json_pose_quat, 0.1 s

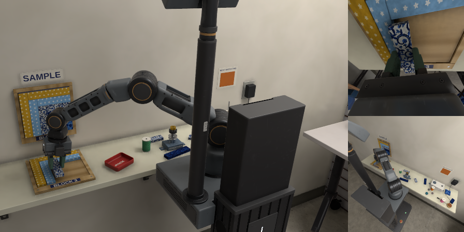R 356 534 934, 0 14 -99, -1 -99 -14, 30. Base. Camera -866 728 1697, 78 -45 -42, -48 -87 4
{"arm": {"position": [0.356, 0.534, 0.934], "rotation": [0.071, -0.997, 0.003, 0.000], "gripper": 0.030}, "base": [0.000, 0.000, 0.000]}

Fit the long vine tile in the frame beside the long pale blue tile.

{"arm": {"position": [0.356, 0.533, 0.927], "gripper": 0.027}}
